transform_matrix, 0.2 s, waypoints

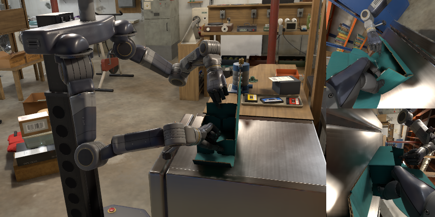R 566 -126 881, 75 27 -61, -21 96 17, 0, tips 13 43 123, 16 54 126, 6 45 62, -10 43 56, -22 42 51. L 535 65 973, 30 11 -95, -5 99 10, 0, tips 13 -39 123, 17 -50 125, 6 -45 63, -10 -42 56, -22 -42 51. Base. Camera 693 -1168 1438, -28 89 -36, 96 29 -5
right matrix: -0.631 -0.208 0.748 0.566 -0.002 0.964 0.266 -0.126 -0.776 0.166 -0.608 0.881; gripper: 0.000; thumb: 0.013 0.043 0.123; index: 0.016 0.054 0.126; middle: 0.006 0.045 0.062; ring: -0.010 0.043 0.056; little: -0.022 0.042 0.051
left matrix: -0.954 -0.052 0.295 0.535 -0.021 0.994 0.110 0.065 -0.299 0.099 -0.949 0.973; gripper: 0.000; thumb: 0.013 -0.039 0.123; index: 0.017 -0.050 0.125; middle: 0.006 -0.045 0.063; ring: -0.010 -0.042 0.056; little: -0.022 -0.042 0.051
base: 0.000 0.000 0.000

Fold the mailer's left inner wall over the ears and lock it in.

right matrix: -0.617 -0.222 0.755 0.568 -0.013 0.962 0.272 -0.126 -0.786 0.158 -0.597 0.870; thumb: 0.019 0.070 0.109; index: 0.023 0.022 0.108; middle: 0.006 0.044 0.063; little: -0.021 0.041 0.051
left matrix: -0.957 -0.045 0.287 0.537 -0.018 0.995 0.097 0.066 -0.290 0.088 -0.953 0.968; thumb: 0.018 -0.065 0.110; index: 0.023 -0.022 0.109; middle: 0.007 -0.045 0.063; ring: -0.010 -0.043 0.056
